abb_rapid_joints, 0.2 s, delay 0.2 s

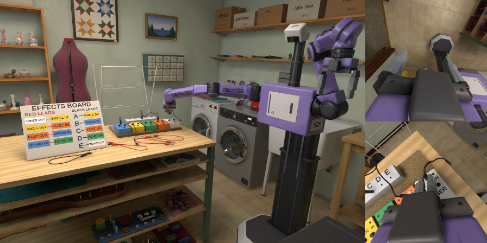R joints 97 21 -67 47 45 -68 92, 428 -780 989, -34 -58 -74, -86 51 0, 11. L joints 170 -20 -47 94 59 -114 -7, 384 393 1303, 0 0 -100, 0 -100 0, 94. Torso joints 778. Base. Camera 1304 856 1413, -50 -82 -26, -86 51 3
T_ROB_R: MoveAbsJ [96.7,21.3,-67.2,46.8,45.1,-67.6,91.8], vmax, fine, tool0;
T_ROB_R: g_MoveTo 10.7;
T_ROB_L: MoveAbsJ [169.6,-20.1,-46.7,93.9,59.2,-114.5,-7.1], vmax, fine, tool0;
T_ROB_L: g_MoveTo 94.0;
Set_torso [777.6];
Set_base [0.0,0.0,0.0];

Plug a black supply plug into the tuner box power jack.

T_ROB_R: MoveAbsJ [97.7,20.7,-67.6,47.6,44.9,-68.1,91.5], vmax, fine, tool0;
T_ROB_R: g_MoveTo 0.0;
T_ROB_L: MoveAbsJ [169.6,-20.1,-46.6,93.8,59.2,-114.6,-6.9], vmax, fine, tool0;
Set_base [0.1,0.0,0.0];
